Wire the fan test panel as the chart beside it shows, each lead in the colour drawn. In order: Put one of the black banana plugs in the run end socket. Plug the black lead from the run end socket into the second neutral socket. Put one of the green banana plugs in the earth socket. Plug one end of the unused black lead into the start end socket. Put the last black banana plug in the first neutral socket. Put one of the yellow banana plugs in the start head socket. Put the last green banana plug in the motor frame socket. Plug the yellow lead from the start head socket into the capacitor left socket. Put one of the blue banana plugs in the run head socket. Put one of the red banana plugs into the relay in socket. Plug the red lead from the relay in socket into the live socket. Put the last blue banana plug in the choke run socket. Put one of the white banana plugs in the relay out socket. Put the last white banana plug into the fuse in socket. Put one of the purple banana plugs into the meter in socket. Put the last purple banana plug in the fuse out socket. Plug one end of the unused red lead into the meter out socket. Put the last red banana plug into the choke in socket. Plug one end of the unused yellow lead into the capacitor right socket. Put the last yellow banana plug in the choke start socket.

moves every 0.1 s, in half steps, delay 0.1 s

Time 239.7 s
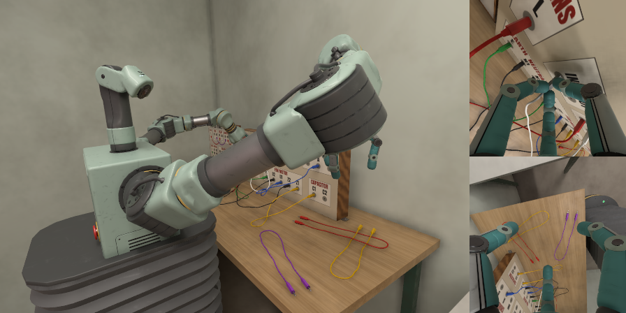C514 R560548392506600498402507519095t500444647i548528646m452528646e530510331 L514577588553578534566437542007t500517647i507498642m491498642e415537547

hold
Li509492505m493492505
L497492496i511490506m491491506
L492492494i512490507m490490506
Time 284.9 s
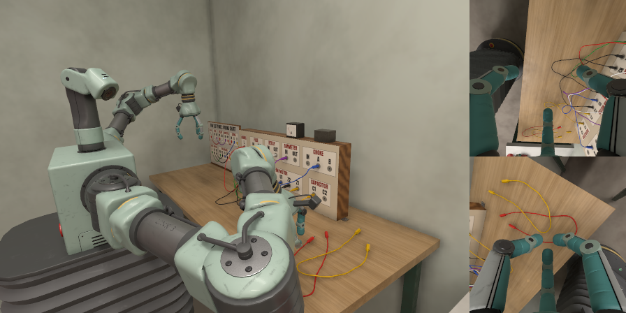C514 R530591392543586526426550456018t500483647i515509646m485508647e499552311 L449546544502600507529492595094t500555646i548472647m452473647e380510548

B521554501
R496496498500500500500 B521556501
B520553500
R498498490 B518546500
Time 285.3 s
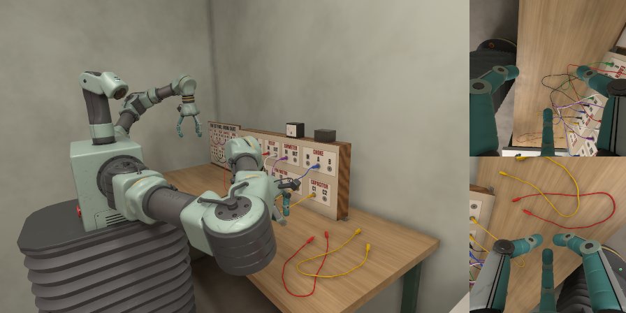C514 R526590419543587526426550455018t500483647i515509646m485508647e496552335 L444548571502600506529494596094t500555646i548472647m452473647e375511572

B515536501
B510524501
B504510500
hold
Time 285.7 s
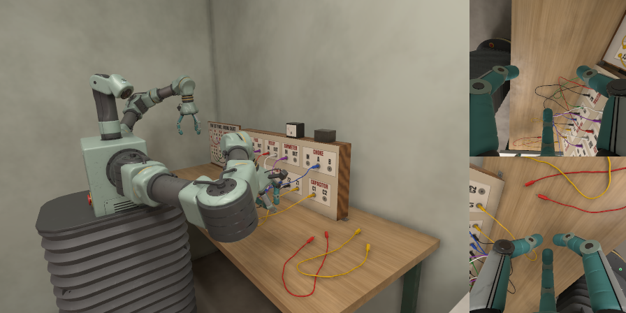C514 R523590437543587526426550455018t500483647i515509646m485508647e492552351 L440548589502600506529494596094t500555646i548472647m452473647e372510589

hold
hold
hold
hold
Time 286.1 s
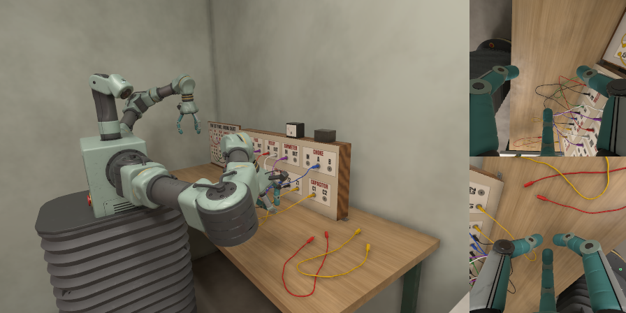C514 R523590435543586526426550455018t500483647i515509646m485508647e492552351 L441547586502600507529493595094t500555646i548472647m452473647e372510589

hold
hold
hold
R516514499502496496500
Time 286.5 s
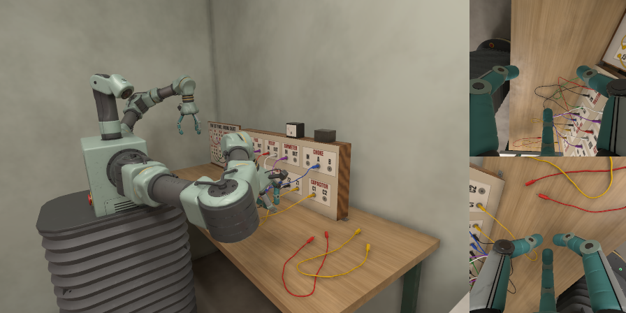C514 R523590436543587526426550455018t500483647i515509646m485508647e492552352 L441548588502600506529494596094t500555646i548472647m452473647e372510589

R537530502503492495500 L498498499
R561552507505488494500
R576566507506486492500
R589578509507484490500
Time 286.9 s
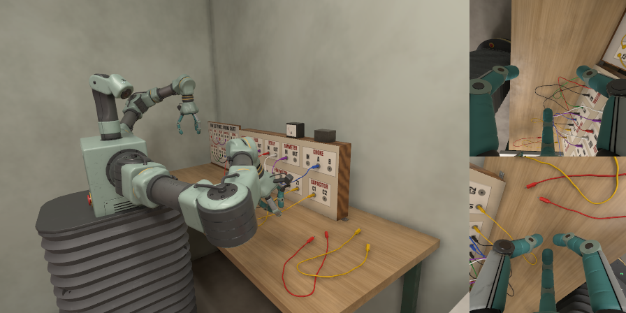C514 R528594437543585528429552453018t500483647i515509646m485508647e491554351 L441548588502600506529493596094t500555646i548472647m452473647e372510589

R596586507508484488500
R588588506508482488500
R573582505510482489500
R546570502510484489500
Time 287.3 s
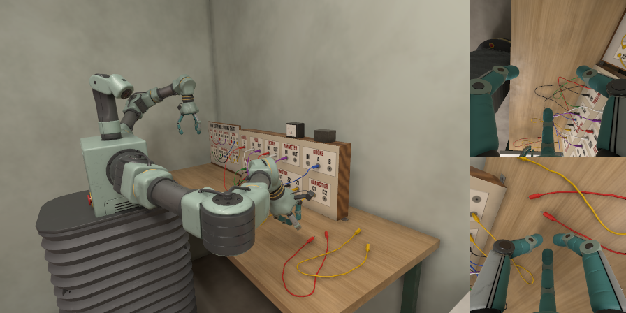C514 R543608438545582536436557449018t500483647i515509646m485508647e491558351 L441548588502600506529493596094t500555646i548472647m452473647e372510589

R524556500507488490500
R507534499505492494500
R500516500
hold
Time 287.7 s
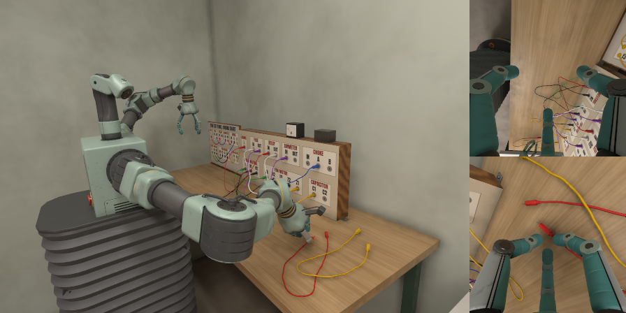C514 R549619439546578543443562447018t500483647i515509646m485508647e491561351 L441548588502600506529493596094t500555646i548472647m452473647e372510589

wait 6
R497496501
hold
hold
R515508516498498499500
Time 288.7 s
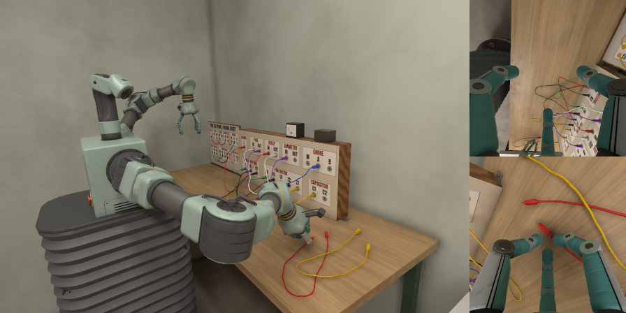C514 R549619439546578543443563447018t500483647i515509646m485508647e491562351 L441548588502600506529493596094t500555646i548472647m452473647e372510589

R527520528498496499500
R527528526
R515532516
R504532506
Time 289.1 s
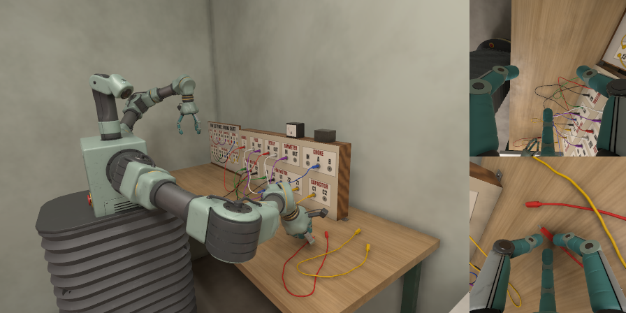C514 R552622442545578544444563446018t500483647i515509646m485508647e494564355 L441548588502600506529493596094t500555646i548472647m452473647e372510589

R498530499
R496522498
Ri500501501
Rm499504501
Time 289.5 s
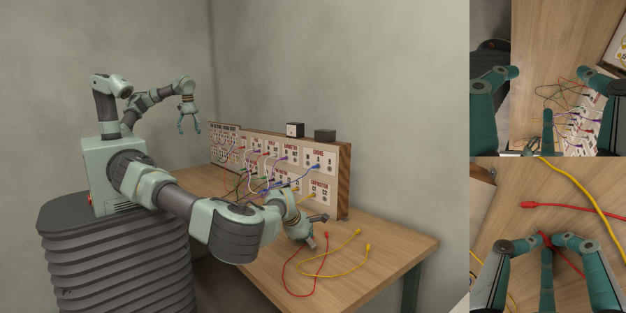C514 R553626443545578544445563446016t500483647i515506645m486505646e494566356 L441547588502600506529493596094t500555646i548472647m452473647e372510589

Ri500504502m499506501
Ri501506502
Rm499507502
Ri482493489m518493490
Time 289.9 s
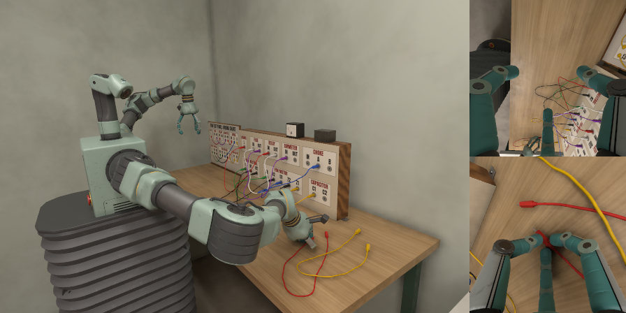C514 R553626443545577544445563446015t500483647i514504645m486505645e494566356 L441548588502600506529493596094t500555646i548472647m452473647e373510589

Ri481492488m519493489
Ri485493490m514494491
Ri489498494m510500495
Ri489499495
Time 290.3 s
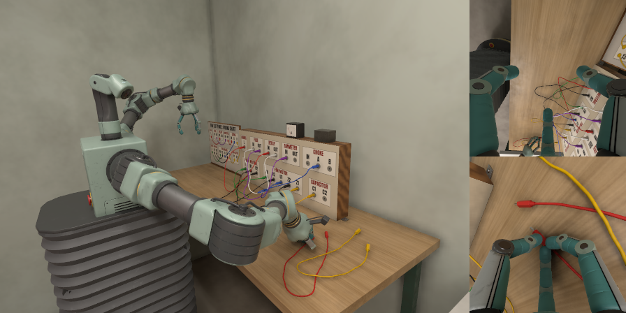C514 R553628443545578544445563445007t500482647i508500641m492500641e495566356 L441548588502600506529493596094t500555646i548472647m452473647e373510589

hold
Ri490499495m509501496
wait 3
R497488501
R496474500
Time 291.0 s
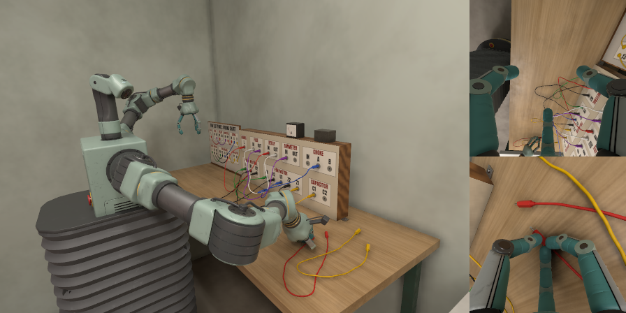C514 R553628443545578544445563445007t500482647i508500642m492501642e495566356 L441548588502600506529493596094t500555646i548472647m452473647e372510589

R493454497500502500500
R485438491
R466422482500504500500
R449412476500506500500
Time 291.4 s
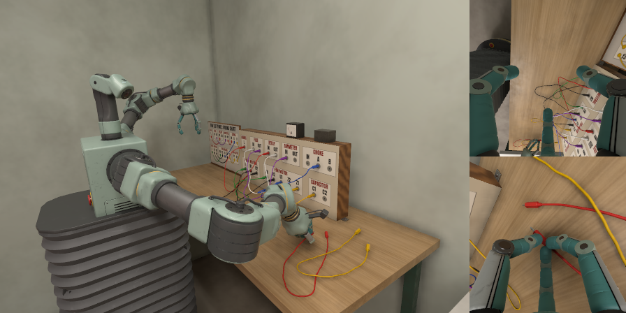C514 R552621442545578543444563446007t500482647i508501642m492501642e494564355 L441548588502600506529493596094t500555646i548472647m452473647e372510589

R434402485499508502500
R427394505499508502500
R428394537499506502500
R434400566499506502500e549484552
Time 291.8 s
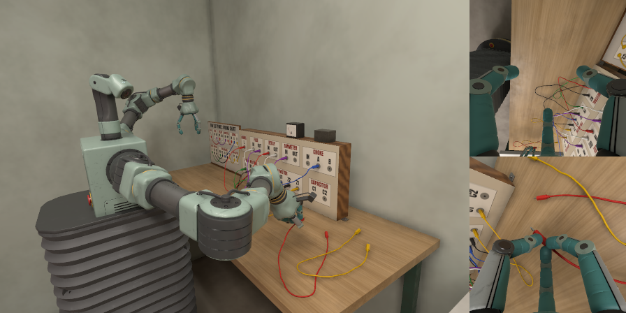C514 R542605440547578541441562448007t500482647i508501642m492501642e490559350 L441547588502600506529493596094t500555646i548472647m452473647e372510589

R442408590499506502500e573484585
R451414605498508499500e587478607
R462420615498508499500
R472426621
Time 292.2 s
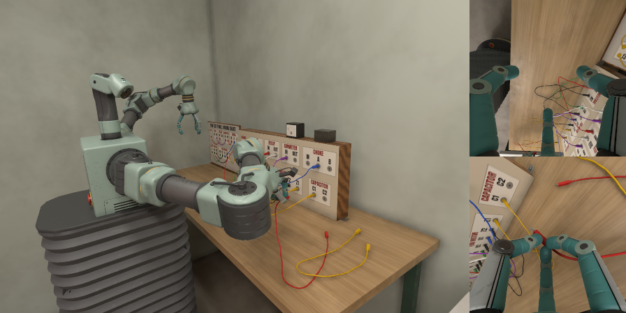C514 R533591455548579539439562450007t500482647i508501642m492501642e499556360 L441548588502600506529493596094t500555646i548472647m452473647e373510589

R483432625500506500500
R492436629500506500500
R505442631499508502500
R513448632499508502500
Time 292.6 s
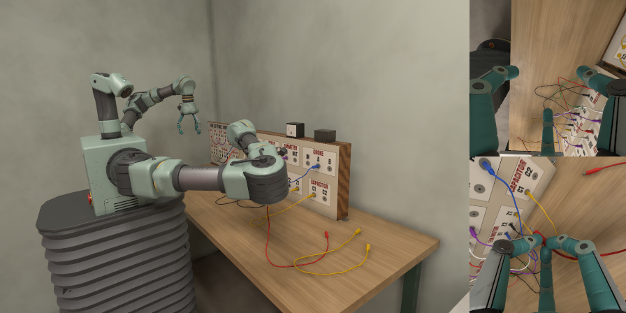C514 R531580475549579537437561452007t500482647i508501642m492501642e512550383 L441548588502600506529493596094t500555646i548472647m452473647e372510590

R521454634500508500500
R527460634500508500500
R537470632
R545484625500506500500
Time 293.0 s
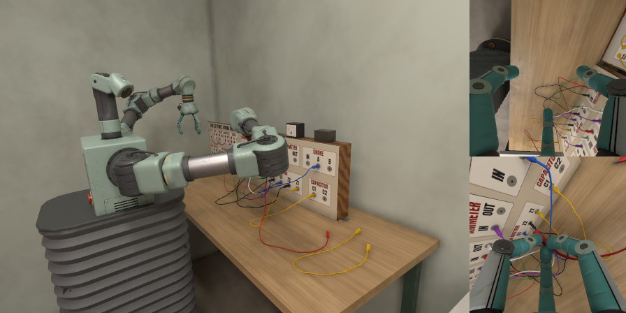C514 R535573498550580534434560455007t500482647i508501642m492501642e517543408 L441548588502600506529493596094t500555646i548472647m452473647e372510590

R552504602500506500500
R554522574500508500500
R549530545
R541528526503506499500
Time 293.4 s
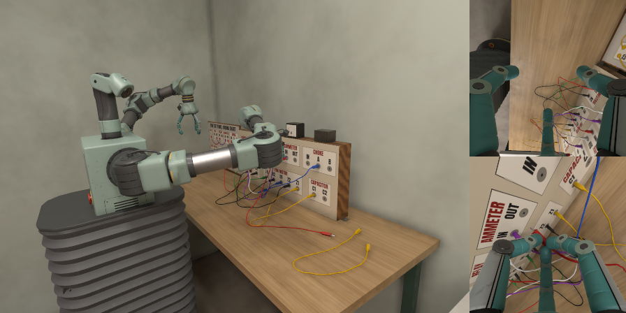C514 R543574515551580531432560457007t500482647i508501642m492501642e517543426 L441548588502600506529493596094t500555646i548472647m452473647e372510590

R525518512
R512508503
hold
hold
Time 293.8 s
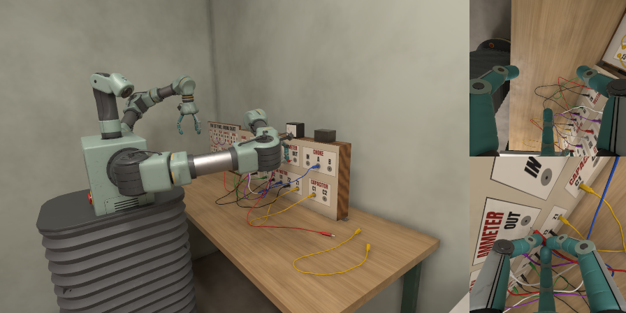C514 R548577517551580531432560459007t500482647i508501642m492501642e517546430 L441548588502600506529493596094t500555646i548472647m452473647e372510590

hold
hold
hold
R498498495
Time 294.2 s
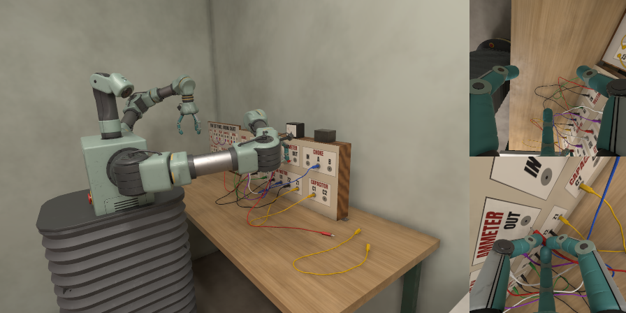C514 R548577517552580531432560459007t500482647i508501642m492501642e517546430 L441548588502600506529493596094t500555646i548472647m452473647e372510590

hold
hold
R500496496
hold
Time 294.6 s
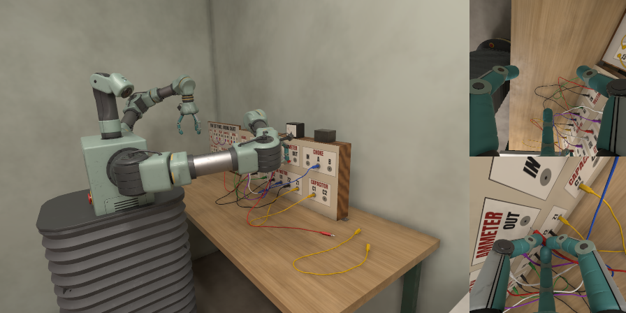C514 R548577517552580531432560459007t500482647i508501642m492501642e517547430 L441548588502600506529493596094t500555646i548472647m452473647e372510590

hold
hold
R504500500502502496500
R512502503504502491500
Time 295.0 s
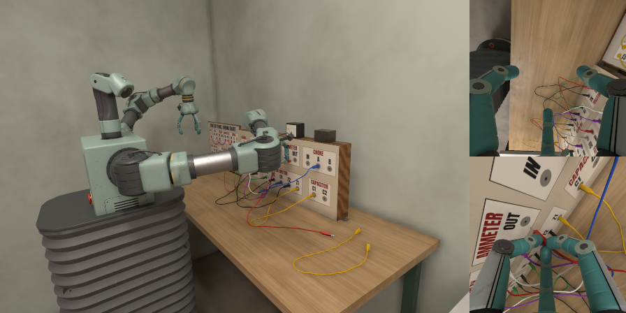C514 R548577517552580531432560459007t500482647i508501642m492501642e517547430 L441548588502600506529493596094t500555646i548472647m452473647e372510590

R514504507
R514502507503502495500
R513500506
R513498506
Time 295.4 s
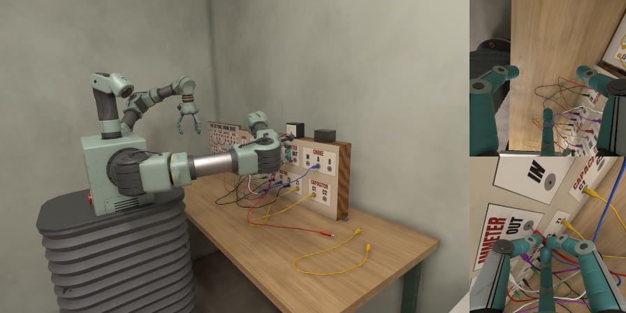C514 R550578518555577532434563460007t500482647i508501642m492501642e517548430 L441548588502600506529493596094t500555646i548472647m452473647e372510590

R513496506
R515494505
R517494506
R521494508
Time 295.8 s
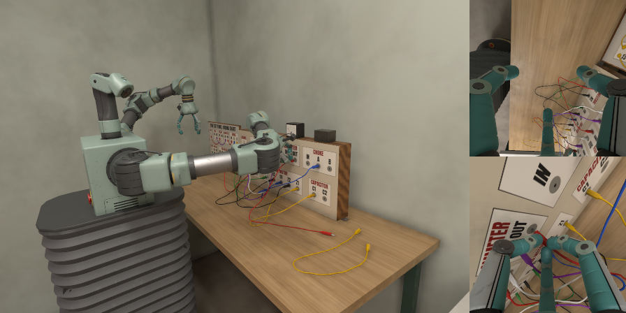C514 R552578519555577532434563461007t500483647i508503642m492503642e517548432 L440548588502600506529493596094t500555646i548472647m452473647e372510590

R523494508m509497495
R521494508i490495494
R521492508i490493493m509494494
R523492507i491490493m509492494
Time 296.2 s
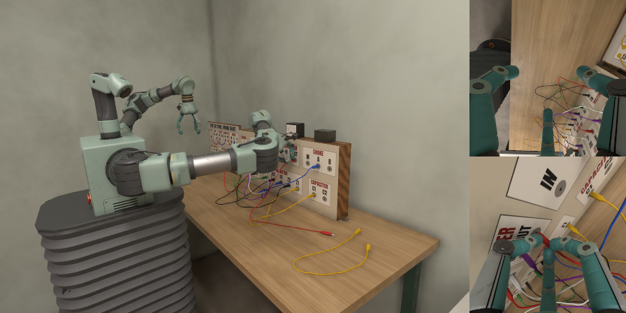C514 R554577520555578532433563460010t500483647i507507643m491508643e516548434 L440547588502600506529493596094t500555646i548472647m452473647e372510590

Ri490492494m509493495
hold
hold
hold
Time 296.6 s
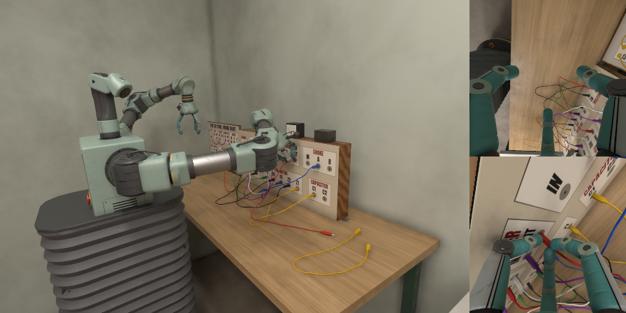C514 R556576521555578532433563460011t500483647i508508643m491509643e516548435 L440548588502600506529493596094t500555646i548472647m452473647e373510590

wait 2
R502502496
R493502492
R492502494
R494500495
hold
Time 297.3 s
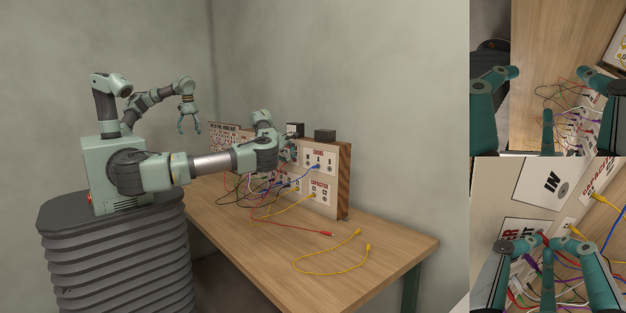C514 R555577521555577532433563461008t500483647i508505643m491505643e516548434 L441548588502600506529493596094t500555646i548472647m452473647e373510590

hold
hold
hold
R499494497i509506505m492506505
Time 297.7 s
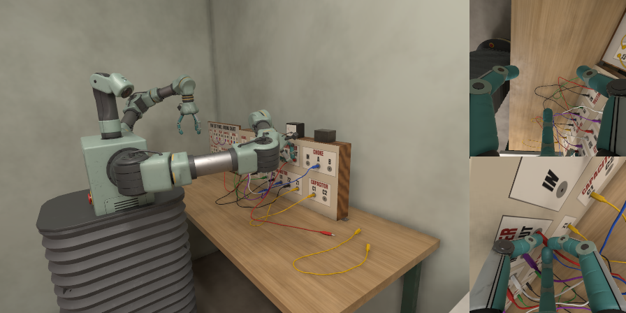C514 R555577521555577532434564461007t500483647i508504643m491504643e516548434 L441548588502600506529493596094t500555646i548472647m452473647e372510590

R497492496i510507505m491507505
R494492495i511508505m490507505
R489490490i504503502m496502502
R479480484500508500500i499500500m501499500
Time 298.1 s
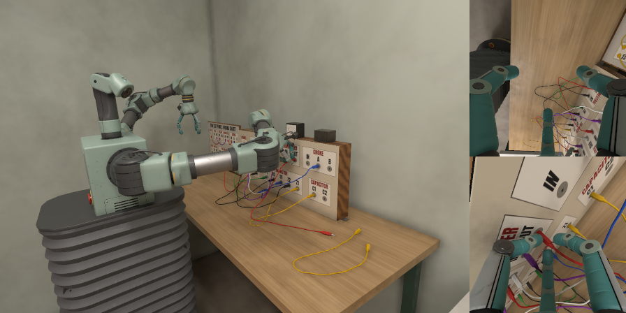C514 R554576520555577532434564461022t500483647i517510647m483510647e516548434 L441548588502600506529493596094t500555646i548472647m452473647e372510590

R465470475500516500500i498498499
R448464460500524500500m502499499
R435468441500530500500
R430482419500532500500
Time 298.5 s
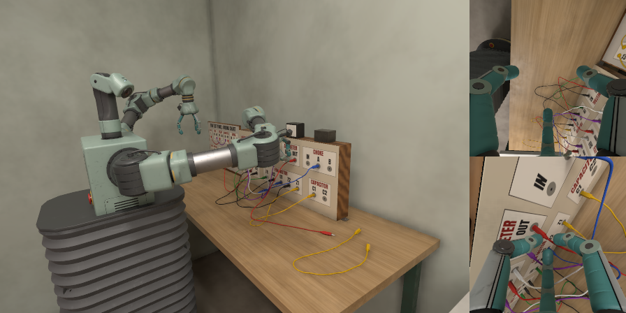C514 R548572516558577527430564467019t500483647i516509647m485509647e516543432 L441548588502600506529493596094t500555646i548472647m452473647e372510590

R430500399500534500500i499500500
R435518385499536502500
R440528379499536502500
R445532377499536502500
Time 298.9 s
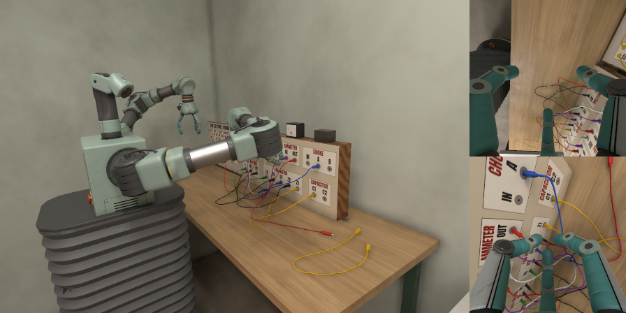C514 R537572500562577516426564481019t500483647i515509647m485509647e516535424 L441548588502600506529493596094t500555646i548472647m452473647e372510590

R450536375499536502500
R465538373499536502500
R483538372499536502500
R514536376499536502500
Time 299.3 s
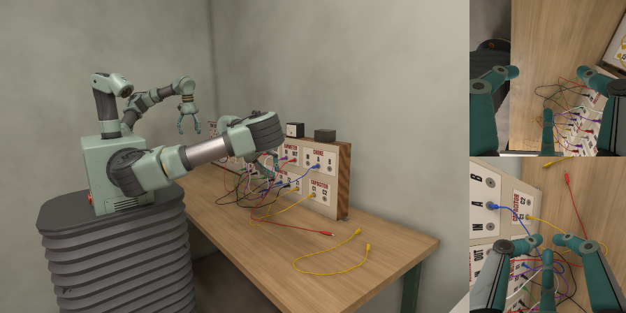C514 R530578480564577503423564496019t500483647i515509647m485509647e515528413 L441548588502600506529493596094t500555646i548472647m452473647e372510590

R543536385499536502500
R572538403499536502500
R593544424499536502500
R601556455499536502500e510564487
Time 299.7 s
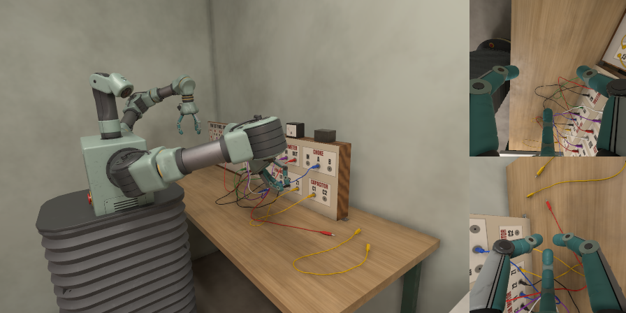C514 R537585462562577490423563512019t500483647i515509647m485509647e514530400 L441548588502600506529493596094t500555646i548472647m452473647e372510590

R599572482500536500500
R583576506498534499500
R568572521499534497500
R548558525501530498500
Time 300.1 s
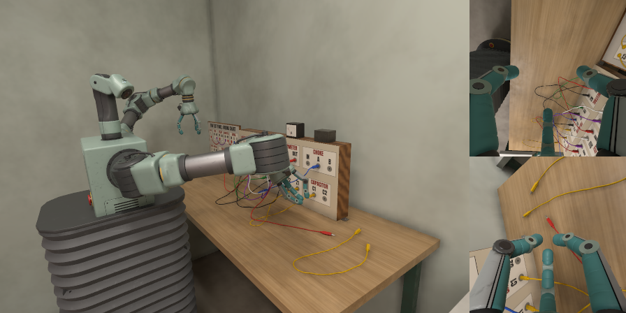C514 R553596459558578477427563527019t500483647i515509647m485509647e516540401 L441548588502600506529493596094t500555646i548472647m452473647e372510589

R532544522501526498500
R518526513
R507512503500508500500
hold
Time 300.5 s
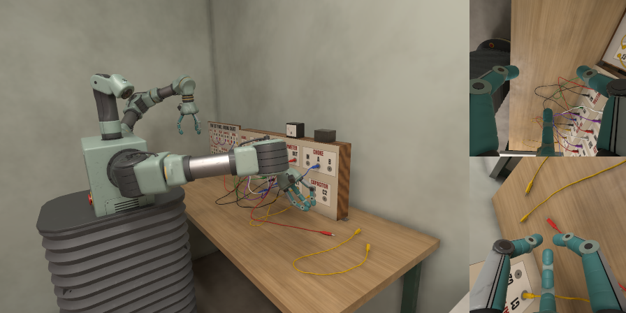C514 R559604462555578470432563537019t500483647i515509647m485509647e518544410 L441548588502600506529493596094t500555646i548472647m452473647e372510589

hold
R498496499
hold
R506508496500502500500
R518528491501504498500
R530552483501508498500
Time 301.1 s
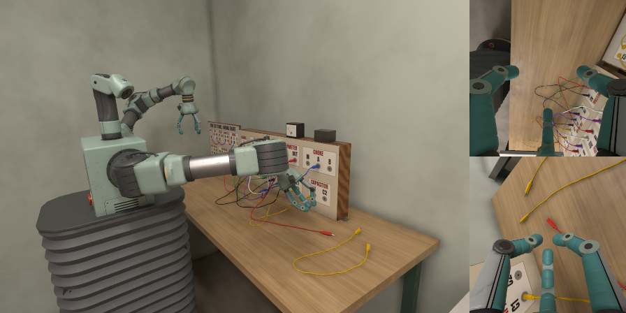C514 R559604462555578469432563537019t500483647i515509647m485509647e518545411 L441548588502600506529493596094t500555646i548472647m452473647e372510589

R539570478501510498500
R544576477500512500500
R543574478502510501500
R533564482503508499500
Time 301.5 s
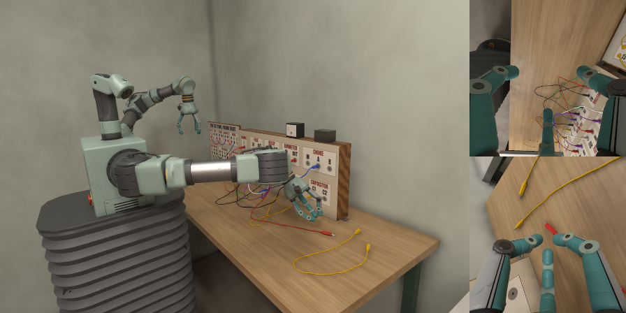C514 R565614459553578466434563541019t500483647i515509647m485509647e518552412 L441548588502600506529493596094t500555646i548472647m452473647e372510589

R519550489
R507540494
R501534498500500500500
R498528499
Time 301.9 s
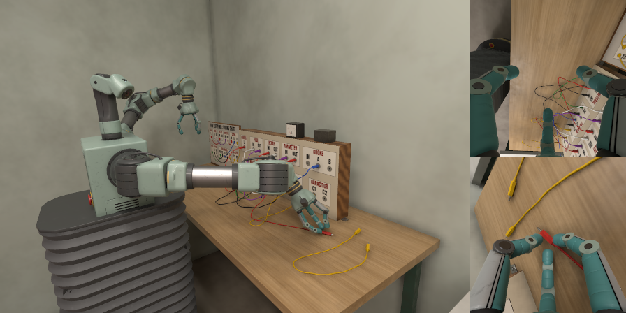C514 R570624457552578465436563544019t500483647i515509647m485509647e518559412 L441548588502600506529493596094t500555646i548472647m452473647e372510589

hold
hold
Ri500505502m499504502
Ri501506502m499506502
